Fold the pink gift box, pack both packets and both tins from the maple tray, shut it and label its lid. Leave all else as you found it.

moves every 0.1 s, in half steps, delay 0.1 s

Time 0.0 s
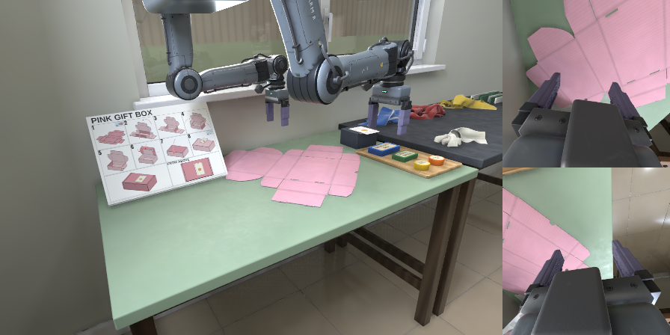C521 R599562472500600500547500412094e531515413 L522569544500600500547500412094e445521497

hold
R500494500 L500494500
R500480500e500482500 L500480500e500482500
R500466500e500464500 L500466500e500464500
R502460500e500456500 L500460500e500456500
R500466500e500462500 L500466500e500462500
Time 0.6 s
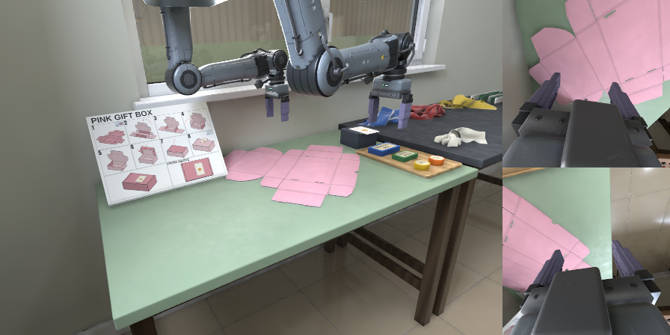C521 R599555472500600500547500412094e531508413 L522562544500600500547500412094e445515497

R498480500e500476500 L500480500e500476500
hold
hold
hold
hold
R507512478500488500500 L522510465504488496500
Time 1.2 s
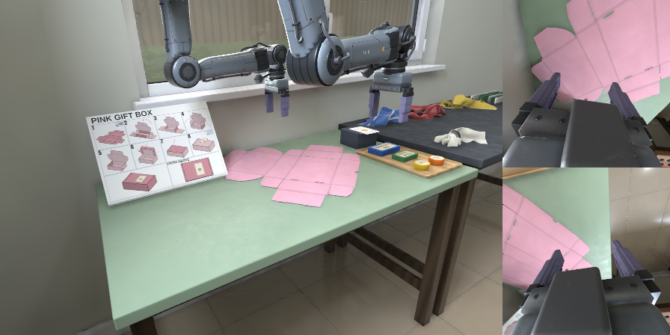C521 R599553472500600500547500412094e531505413 L522559544500600500547500412094e445512497

R513526459500474500500 L545518429509476493500
R514534447500470500500 L550524411509470493500
R513532451500470500500 L550522417509470491500
R513532453500470500500 L552520419509470491500
R513532451500472500500 L552522417509470491500
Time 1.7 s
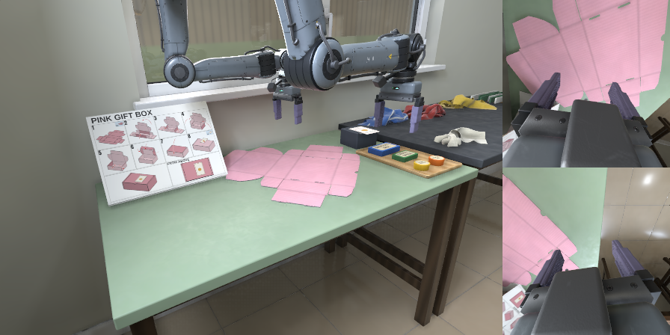C521 R601559462500600500564500423094e529507408 L532564527505600507564503423094e441511504

R513532449500472500500 L552522415509472491500
R513532451500470500500 L550522417507472490500
R513532451500470500500 L550522417507470490500
R513530451500472498500 L550522417509470491500
R513532451500472498500 L550520417509472491500
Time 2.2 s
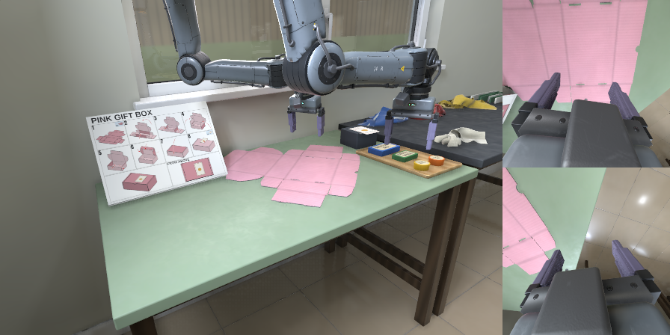C521 R605568449499600500583500444094e528508403 L546570504509598518583502444094e454510515

R513530455500472500500 L545518423509474493500
R508518472500482500500 L527510452504484494500
R503504490 L509502485
hold
hold
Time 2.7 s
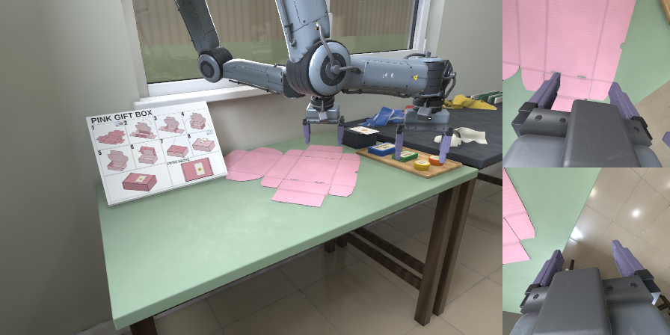C521 R607574439500600500592500461094e529509399 L555574489511596526592500461094e469508512

hold
B500498503
R500500502 L500500500 B500494509
B499489517
B499485524
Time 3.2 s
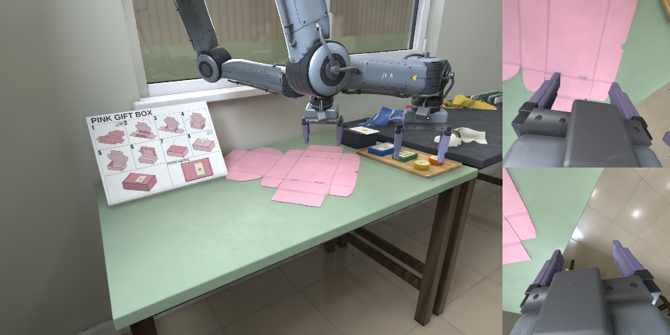C521 R608574441500600500593500462094e531509398 L555574489511596526593500462094e468509509

B499481530
B499477536
B499473542
B499470547
B498467553
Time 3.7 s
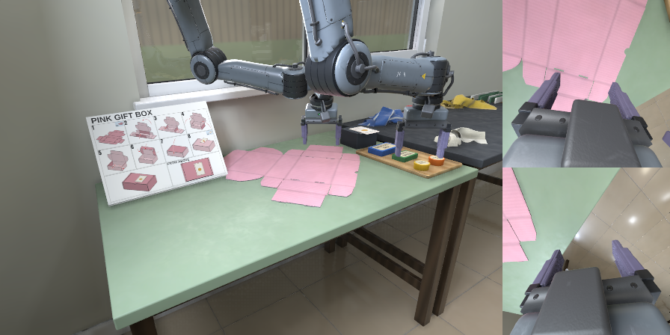C521 R612574448500600500597500475094e542509396 L553574489507596527597500475094e465509497

B498463558
B499460563
B500457567
B500455571
B499453575
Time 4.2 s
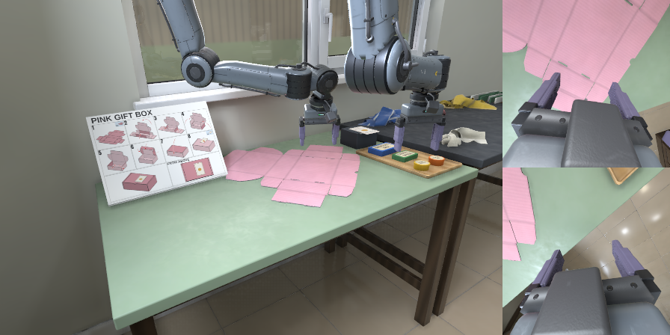C521 R617574463500600500600500499094e562509396 L550574489501596528600500498094e462509475

B499451578
B499449579
B500448581
B500448583
B500448583
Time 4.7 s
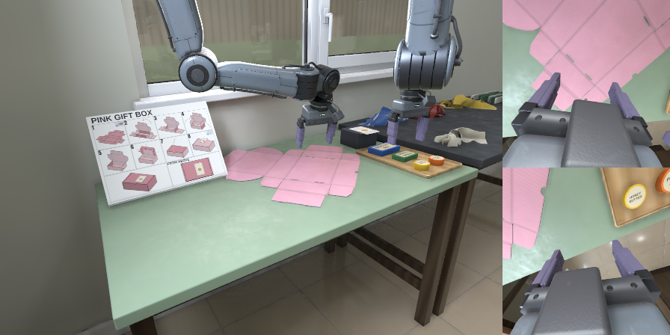C521 R619574483500600500596500529094e587509403 L547574488493596527596500528094e467509447

B500447583
B500447583
B499448582
B499449581
B500451578
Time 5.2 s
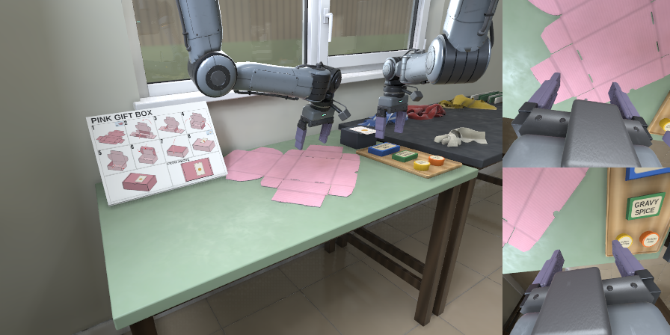C521 R613574504500600500582500557094e608509417 L543574485485596523582499557094e481509422

B500452575
B499454573
B499456569
B499459565
B499462560
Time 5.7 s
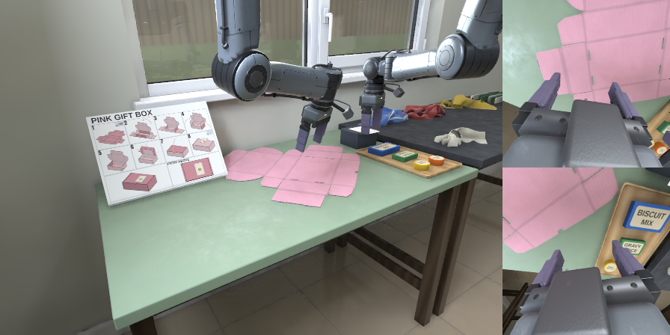C521 R604574518500600500565500576094e620509431 L541574483479596518565500576094e495509407

B499465556
B499468550
B499472544
B499476539
B499480533
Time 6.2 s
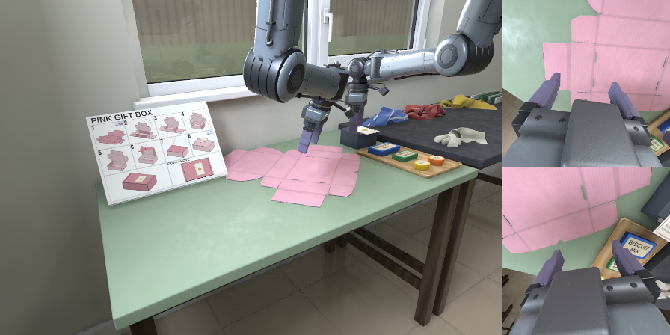C521 R594574529500600500546500589094e629509448 L540574480476596513547499588094e512509396

B499483526
B499487519
B499492513
B499497506
hold
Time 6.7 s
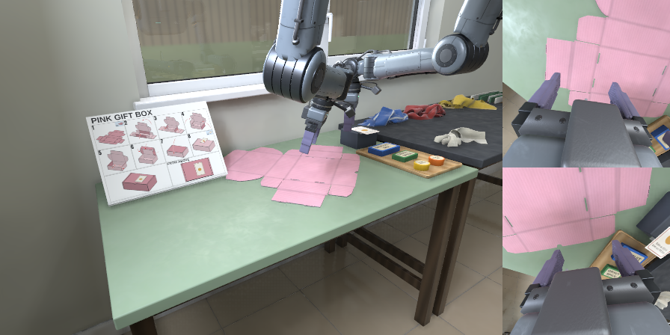C521 R590574532500600500539500592094e630509453 L540574479475596511540500592094e518509393

hold
hold
hold
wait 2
Le490500497
R502520502500500500466 L500518500498500496466
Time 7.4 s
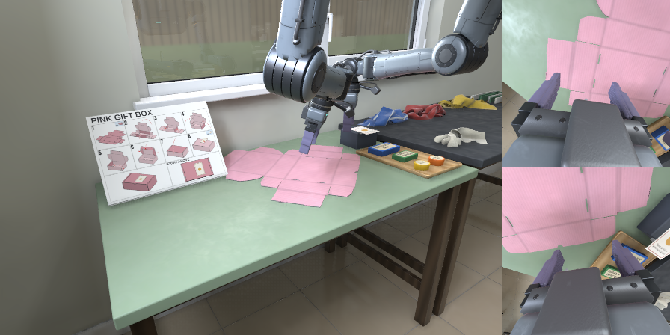C521 R590574531500600500539500592094e630509453 L540574479475596511540500592094e517509393

R505552508 L496552502493500485500
R511576513 L500578500490500477500
R515582515 L500586498490500477500
R509582515 L496584500491500477500
R509580513 L496580500491498477500
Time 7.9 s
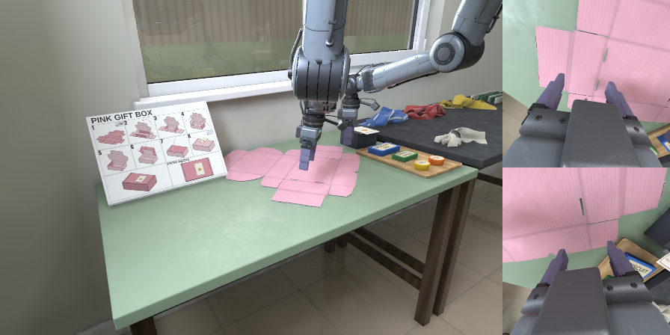C521 R592591534500600500539500592069e632507459 L539591479490599504540501592072e529510392

R507572511 L500572498493500483500
R506562506 L502560500
R502544500 L500542500
R500524496 L498524498
R500514496 L498512498
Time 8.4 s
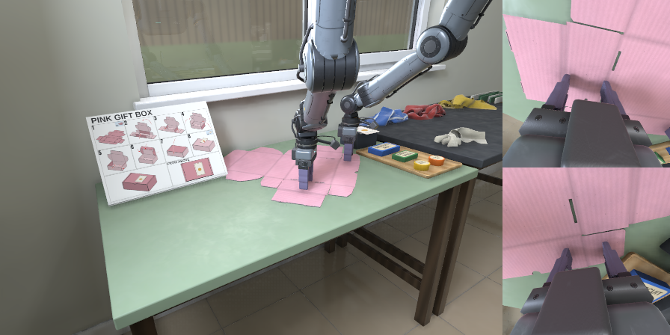C521 R593608536500600500539500592060e628502470 L539608479500600500540500592060e535507401

R500510498 L498508498e490498503
R500506496 L500506496e490500497
R503506488 L503508486500498500500e497504490
R506506476 L508506474
R510506465 L513508463
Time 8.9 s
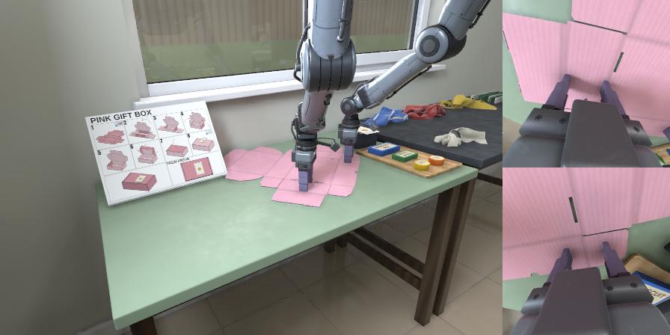C521 R593608534500600500539500592060e629502468 L540608478500600500539500592060e534508399

R515506453500502500500 L511508455500502500500
R500502502500500500500 L500502500500500500500
hold
hold
hold
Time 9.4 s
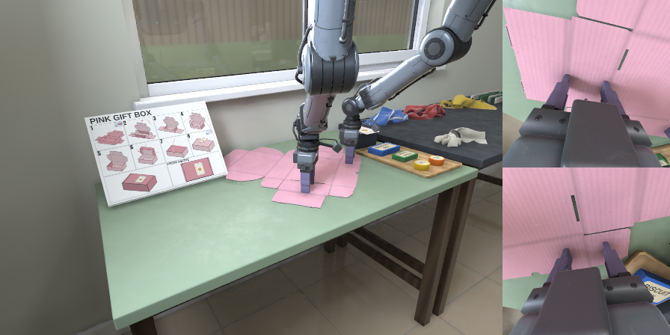C521 R594608533500600500539500592060e629503467 L540608476500600500539500592060e534508398

R502502494
hold
hold
hold
hold
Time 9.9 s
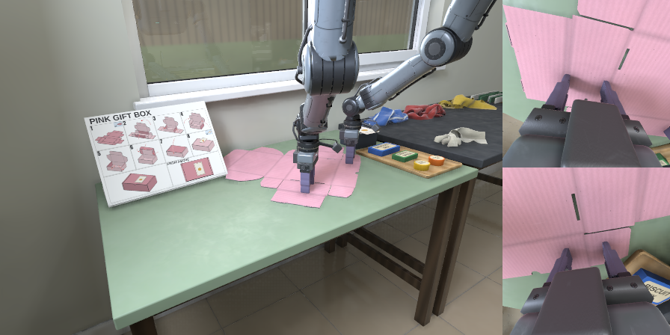C521 R594608533500600500539500592060e630503467 L540608476500600500539500592060e534508398

hold
hold
hold
hold
L500502500
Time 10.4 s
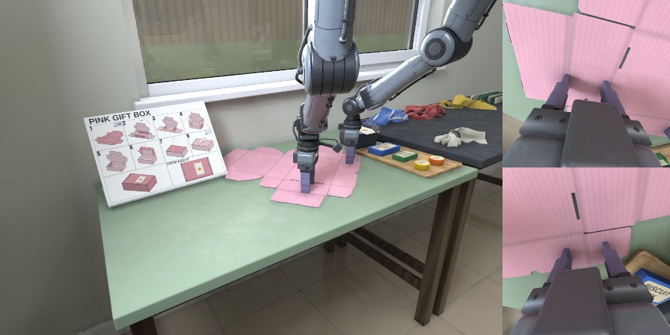C521 R594608533500600500539500592060e630503467 L540608476500600500539500592060e534508397

hold
hold
hold
hold
hold
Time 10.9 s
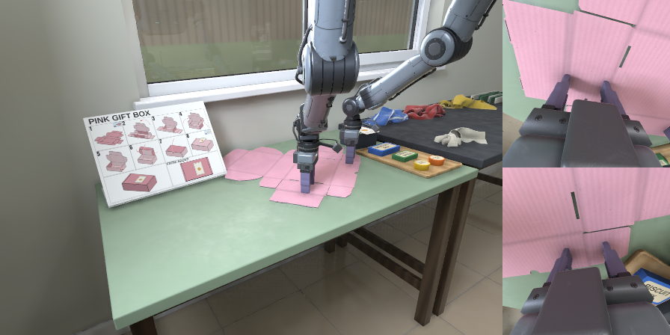C521 R594608533500600500539500592060e630503467 L540608476500600500539500592060e534508397

hold
hold
hold
hold
hold
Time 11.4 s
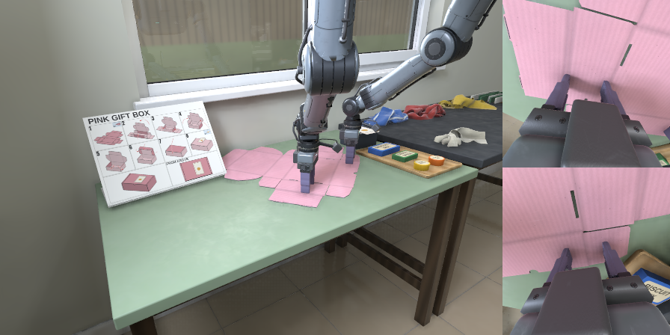C521 R594608533500600500539500592060e630503467 L540608476500600500539500592060e534508398

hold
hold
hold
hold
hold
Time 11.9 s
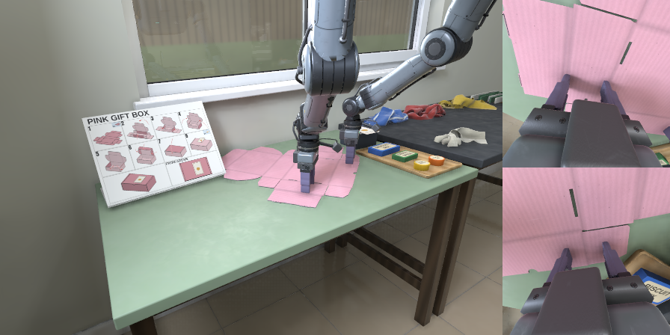C521 R594608533500600500539500592060e630503467 L540608475500600500539500592060e534508397

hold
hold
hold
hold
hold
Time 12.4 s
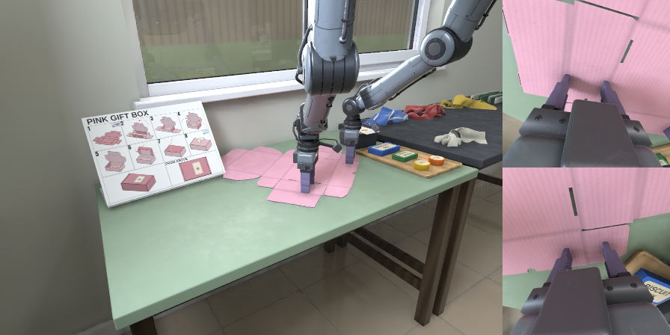C521 R594608533500600500539500592060e630503467 L540608476500600500539500592060e534508397

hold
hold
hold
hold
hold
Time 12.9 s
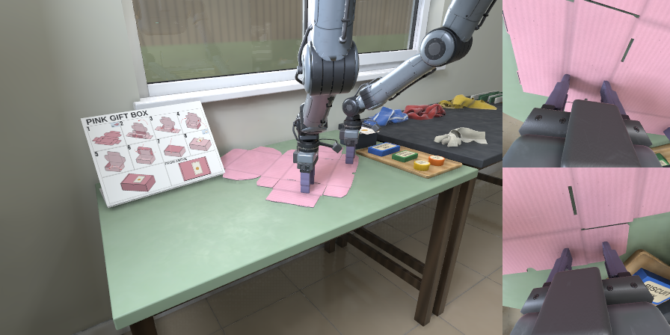C521 R594608533500600500539500592060e630503467 L540608476500600500539500592060e534508397

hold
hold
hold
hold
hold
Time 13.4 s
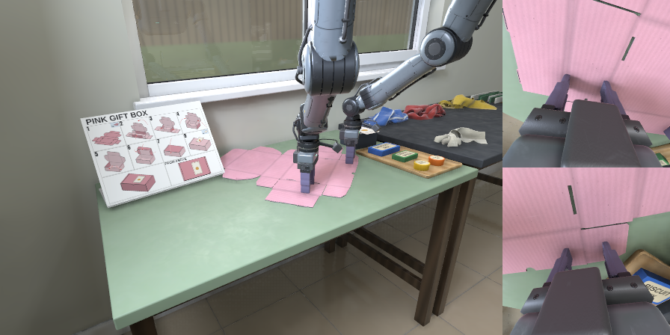C521 R594608533500600500539500592060e630503467 L540608476500600500539500592060e534508397

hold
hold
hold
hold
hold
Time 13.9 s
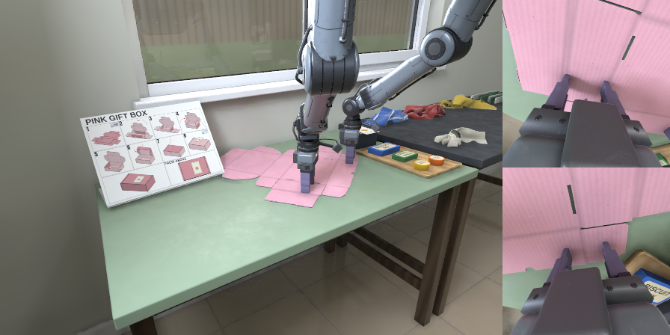C521 R594608533500600500539500592060e630503467 L540608476500600500539500592060e534508397

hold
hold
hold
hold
R500502500
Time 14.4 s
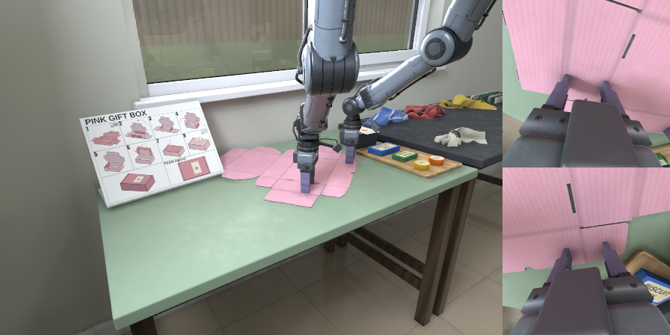C521 R594608533500600500539500592060e630503467 L540608476500600500539500592060e534508397

hold
hold
hold
hold
hold
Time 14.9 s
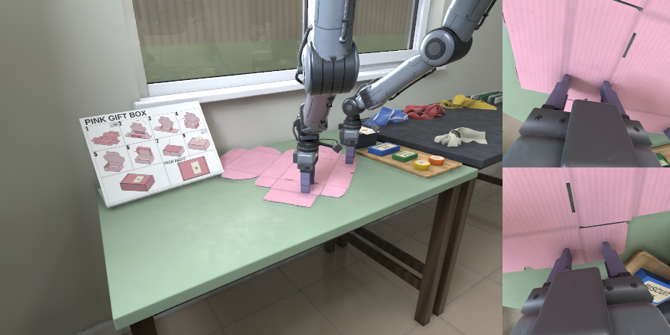C521 R594608533500600500539500592060e630503467 L540608476500600500539500592060e534508398

hold
hold
hold
hold
hold
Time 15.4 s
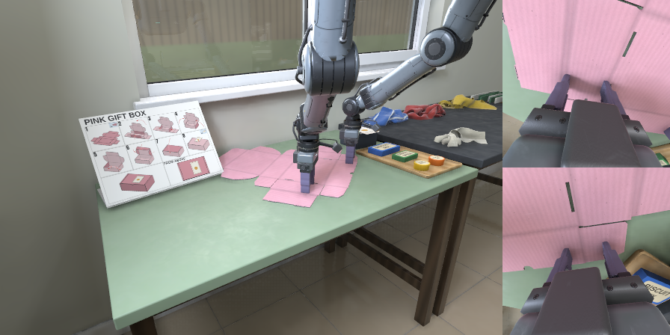C521 R594608533500600500539500592060e630503467 L540608475500600500539500592060e534508397

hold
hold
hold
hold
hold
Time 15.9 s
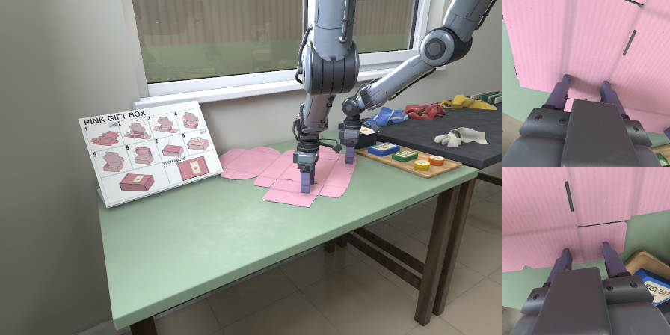C521 R594608533500600500539500592060e630503467 L540608476500600500539500592060e534508397

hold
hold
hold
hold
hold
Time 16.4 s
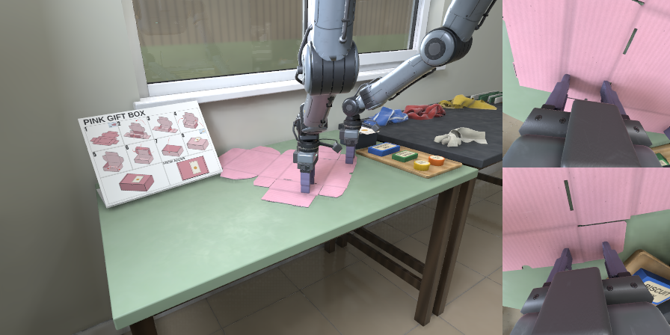C521 R594608533500600500539500592060e630503467 L540608476500600500539500592060e534508397

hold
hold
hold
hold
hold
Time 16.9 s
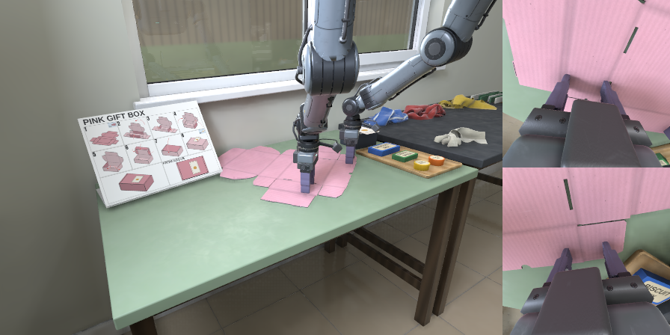C521 R594608533500600500539500592060e630503467 L540608476500600500539500592060e534508397

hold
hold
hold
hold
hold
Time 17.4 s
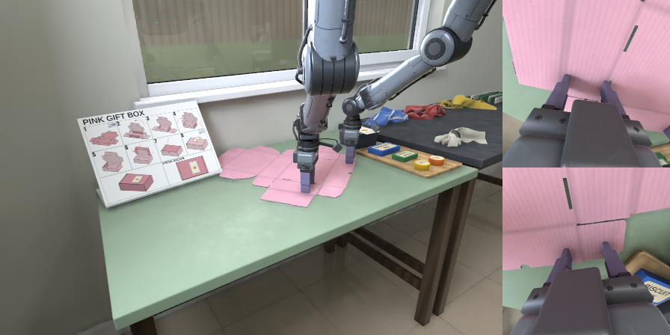C521 R594608533500600500539500592060e630503467 L540608475500600500539500592060e534508397

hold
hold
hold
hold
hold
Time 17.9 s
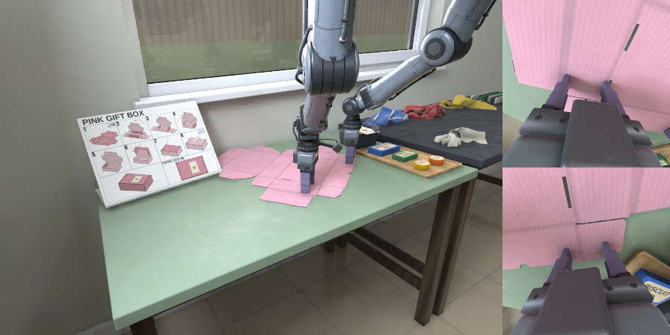C521 R594608533500600500539500592060e630503467 L540608476500600500539500592060e534508397

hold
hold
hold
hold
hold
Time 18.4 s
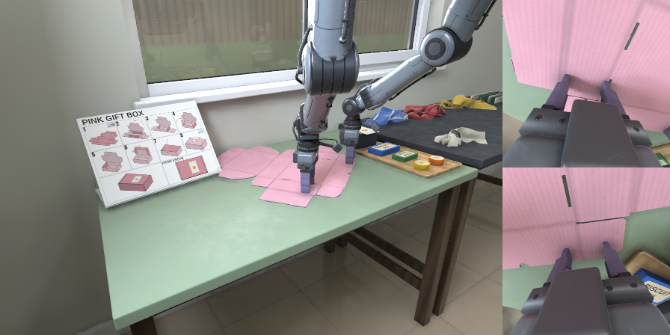C521 R594608533500600500539500592060e630503467 L540608476500600500539500592060e534508397

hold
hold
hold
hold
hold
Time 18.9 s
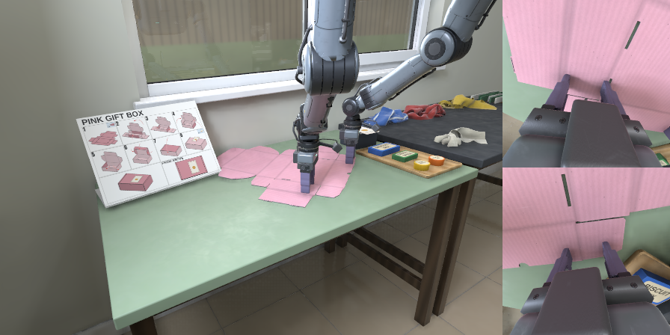C521 R594608533500600500539500592060e630503467 L540608476500600500539500592060e534508397

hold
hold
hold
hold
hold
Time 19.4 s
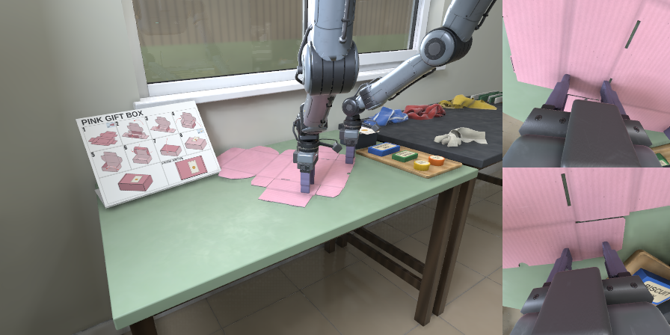C521 R594608533500600500539500592060e630503467 L540608476500600500539500592060e534508398

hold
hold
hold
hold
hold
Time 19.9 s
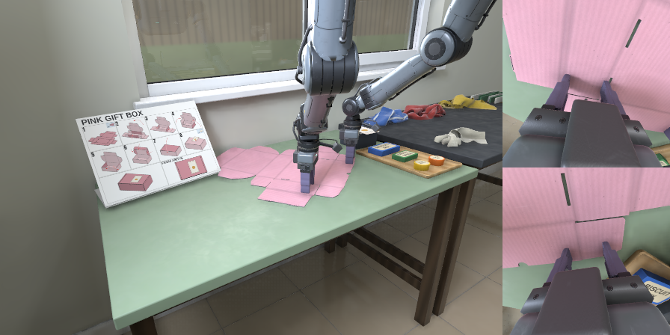C521 R594608533500600500539500592060e630503467 L540608476500600500539500592060e534508397

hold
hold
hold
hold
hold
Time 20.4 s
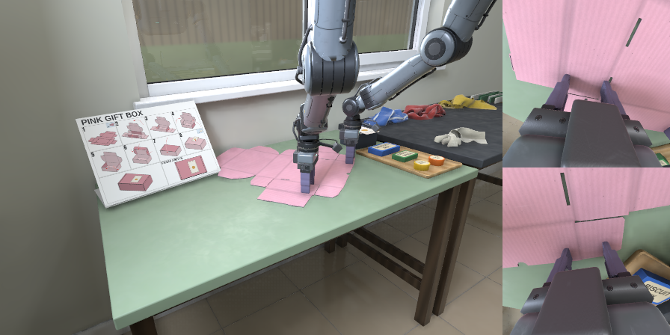C521 R594608533500600500539500592060e630503467 L540608476500600500539500592060e534508397

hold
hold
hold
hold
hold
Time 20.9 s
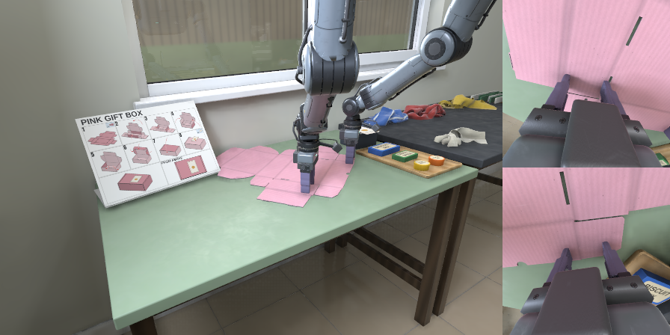C521 R594608533500600500539500592060e630503467 L540608476500600500539500592060e534508397

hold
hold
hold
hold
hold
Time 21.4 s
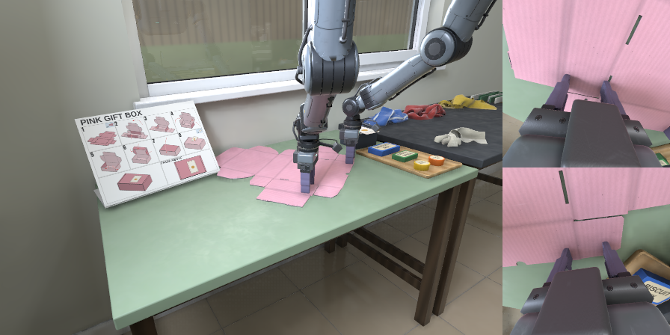C521 R594608533500600500539500592060e630503467 L540608476500600500539500592060e534508397

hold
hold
R500494500 L500494500
R500484500 L500482500
R500466500 L500466498
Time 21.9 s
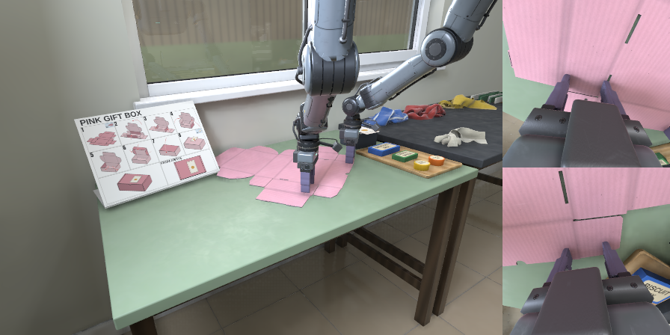C521 R594607532500600500539500592060e631504466 L540607475500600500539500592060e534508396

R500456500 L500456500
R500470500 L502470500
R500490500 L500490500
hold
hold
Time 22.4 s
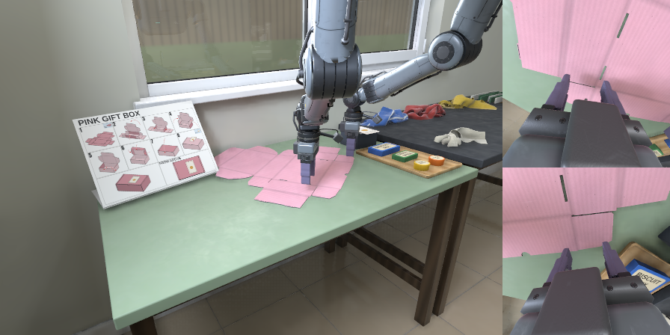C521 R594601533500600500539500592060e633506462 L540600475500600500539500592060e534509393

hold
hold
hold
hold
hold
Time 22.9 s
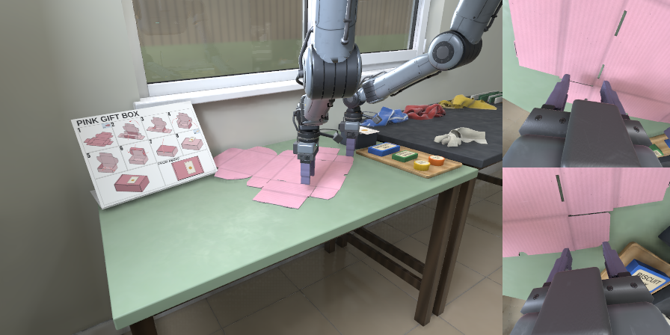C521 R594601532500600500539500592060e633506462 L540601475500600500539500592060e534509393

hold
hold
hold
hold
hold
